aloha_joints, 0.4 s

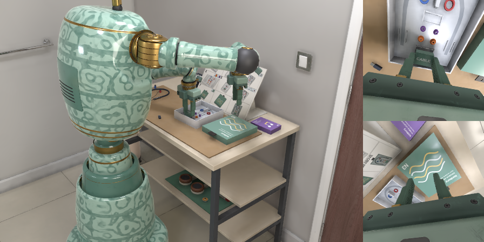R joints 94 47 -98 99 111 -94 -71, 509 -241 150, 0 -1 -100, -46 -89 0, 43. L joints 50 -1 -68 91 85 -133 -55, 392 -56 60, 1 0 -100, 6 -100 0, 37. Torso joints 274. Base. Camera -641 -1323 844, 55 70 -45, 79 -62 -1
[0.865, -0.011, -1.178, 1.585, 1.485, -2.314, -0.960, 0.34, 1.634, 0.815, -1.704, 1.732, 1.942, -1.644, -1.236, 0.39, 0.274, 0.000, 0.000, 0.000]

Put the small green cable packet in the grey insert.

[0.850, -0.013, -1.181, 1.562, 1.443, -2.276, -0.993, 0.32, 1.634, 0.815, -1.704, 1.732, 1.942, -1.643, -1.236, 0.39, 0.274, 0.000, 0.000, 0.000]
